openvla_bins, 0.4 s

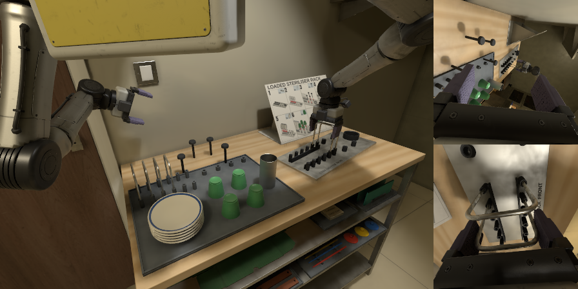R 434 -56 846, 7 89 45, 56 34 -75, 85. L -267 -133 768, 78 15 61, 39 -88 -29, 94. Base. Camera 474, -6 -89 -45

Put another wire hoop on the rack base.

129 134 132 128 128 128 203 128 128 128 128 128 128 255 128 128 128
